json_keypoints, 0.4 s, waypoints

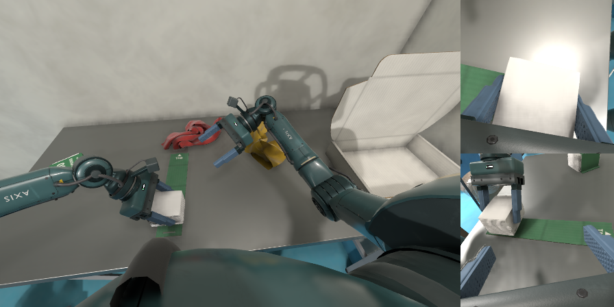R 502 -100 916, -13 90 -42, 99 14 -1, 110. L 392 43 847, -14 -55 -82, -97 24 1, 74. Base. Camera 105 -26 1315, 65 -23 -72, -33 -94 0
{"right": {"points": [517.3, -208.0, 966.3, 437.6, -109.2, 916.0, 566.3, -91.3, 915.3]}, "left": {"points": [409.3, 109.8, 945.5, 346.4, 54.6, 847.6, 437.5, 32.3, 846.6]}, "base": [0.0, 0.0, 0.000]}

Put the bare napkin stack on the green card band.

{"right": {"points": [517.5, -207.9, 966.5, 437.8, -109.2, 916.3, 566.5, -91.3, 915.5]}, "left": {"points": [401.3, 107.8, 941.3, 341.5, 51.0, 843.1, 429.3, 31.4, 842.3]}, "base": [-0.5, 0.2, 0.000]}
